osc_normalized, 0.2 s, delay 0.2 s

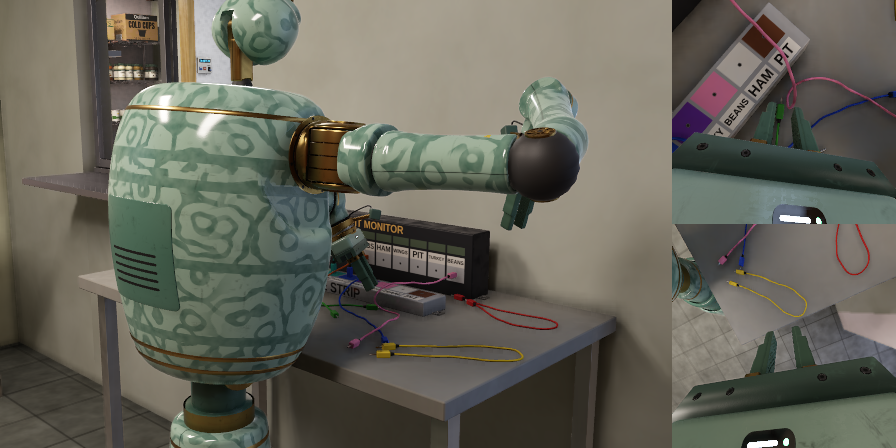R 371 -364 1085, 6 29 -96, 98 -22 -1, 23. L 467 47 882, 22 -44 -87, -89 -45 0, 23. Base. Camera -782 -1026 1311, 72 68 -18, 69 -73 0

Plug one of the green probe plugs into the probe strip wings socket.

[0.000, 0.000, 0.000, 0.000, 0.000, 0.000, 0.58, 0.000, 0.000, 0.000, 0.000, 0.000, 0.000, 0.58, 0.000, 0.000, 0.000]
